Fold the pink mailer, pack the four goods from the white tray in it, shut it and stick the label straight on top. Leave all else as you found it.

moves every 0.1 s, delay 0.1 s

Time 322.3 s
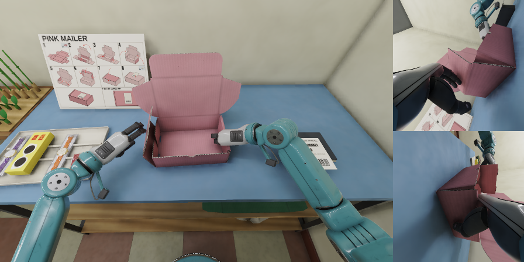C549 R522621343495578562400497495004t512542622i520561623m504562624e583604260 L448608335527556579435571472050t515486624i521421625m504420625e413611223 E500550

L522500506501509501500
L522503505500508502500
L521507504499509505500
L518510505497509510500
Rt508523490i500489496 L514511505495509514500
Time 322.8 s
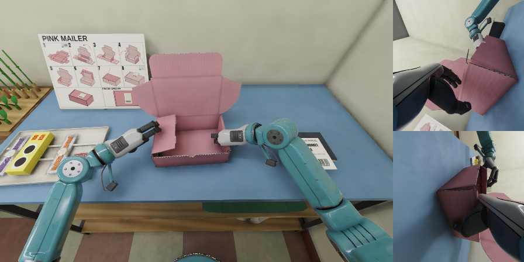C549 R522621343495578562400497495004t512542622i520561623m504562624e583604260 L459608337538556574429569484051t515486624i521420625m504420625e412611232 E500550

L510511504494508516500
L506511503494507517500
L505511503493506517500i501502500
L504510503492505516500i501503500
L502506503494503510500
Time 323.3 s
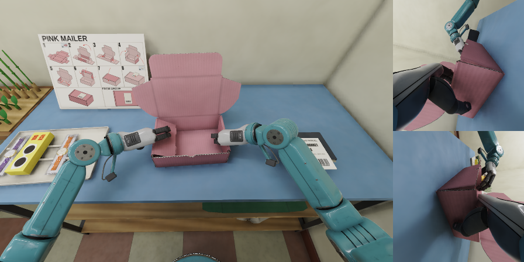C549 R522621343495578562400497495004t512543622i520561623m504562624e583604260 L464614339529573562411544490051t515486624i521419625m504420625e406607244 E500550

Li500503500
Li500503500
hold
hold
Li500502500
